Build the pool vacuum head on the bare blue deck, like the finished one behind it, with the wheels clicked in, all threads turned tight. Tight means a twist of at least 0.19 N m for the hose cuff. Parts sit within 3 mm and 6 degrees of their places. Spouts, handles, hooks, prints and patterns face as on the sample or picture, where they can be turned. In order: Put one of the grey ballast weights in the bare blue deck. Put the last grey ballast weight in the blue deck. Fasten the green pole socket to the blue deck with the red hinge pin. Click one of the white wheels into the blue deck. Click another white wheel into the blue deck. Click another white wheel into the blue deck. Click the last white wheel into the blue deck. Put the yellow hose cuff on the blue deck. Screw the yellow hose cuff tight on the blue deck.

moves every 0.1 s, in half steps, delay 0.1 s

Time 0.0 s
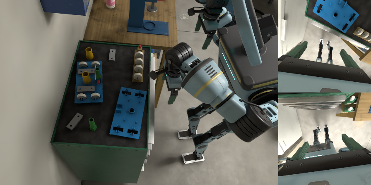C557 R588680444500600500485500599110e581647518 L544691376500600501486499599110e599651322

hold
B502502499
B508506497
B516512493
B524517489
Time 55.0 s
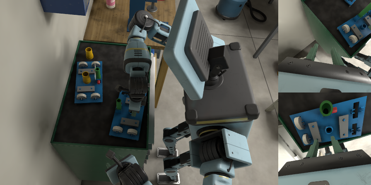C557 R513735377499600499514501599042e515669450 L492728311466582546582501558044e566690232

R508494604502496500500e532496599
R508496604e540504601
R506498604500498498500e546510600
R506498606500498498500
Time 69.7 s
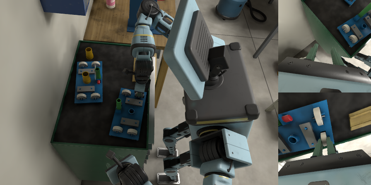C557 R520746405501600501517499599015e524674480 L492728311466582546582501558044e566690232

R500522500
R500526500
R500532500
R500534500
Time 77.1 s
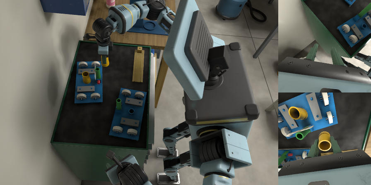C557 R473728443499600500496499600037e533676492 L492728311466582546582501558044e566690232

R564500403498494498500e487480476
R562502403498494500500e481482469
R562504403500494500500e476484461
R558504404500494500500e472484451
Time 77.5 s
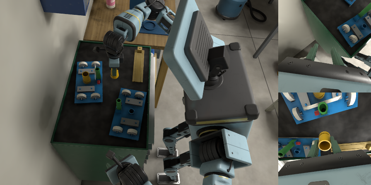C557 R487727423499600500492500600037e530672487 L492728311466582546582501558044e565690232

R556508400498494500500e468486443
R554512400498492498500e465490435
R552514400e467490427
R548518400500494500500e467492421
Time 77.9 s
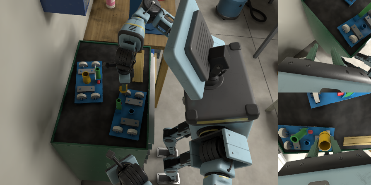C557 R500729402499600500487500599037e524669475 L492728311466582546582501558044e565690232

R542522406500494500500e471496419
R533528429498494500500
R520526451
R509518478
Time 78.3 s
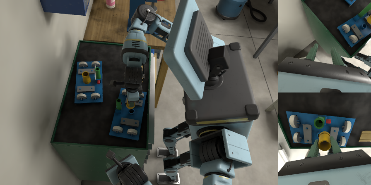C557 R508733384500600500483500599037e518668459 L492728311466582546582501558044e565690232

R502506494500500500500
hold
hold
R500508500
R500518498502500500500
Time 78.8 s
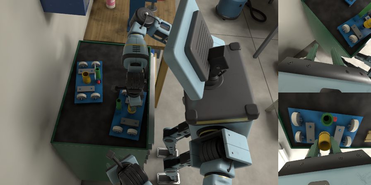C557 R510736380499600500482500598037e516669456 L492728311466582546582501558044e566690232

R500520498
R498518498
R500518500
R500518500
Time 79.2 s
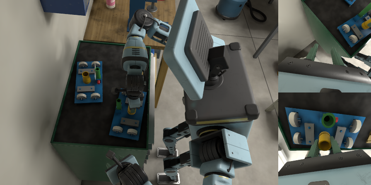C557 R510740380499600501482499598037e515671455 L492728311466582546582501558044e566690232

hold
hold
hold
R500506500500542500500e502492498
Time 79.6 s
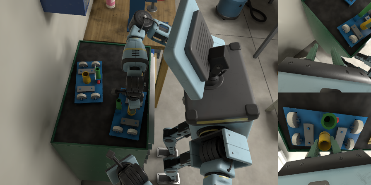C557 R510741380499600501482499598037e515672455 L492728311466582546582501558044e566690232

R500506500498586500500
R500506500498604502500e506480494
R500506500498606502500
R500506500498606502500e508478494
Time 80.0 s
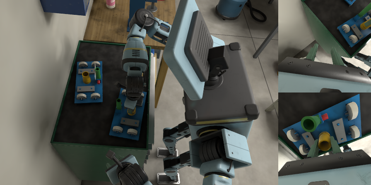C557 R510742380499600501539499592037e516669454 L492728311466582546582501558044e565690232

R500506500496606502500
R500506500496606502500e512470494
R500506500496606502500
R500504498498606502500
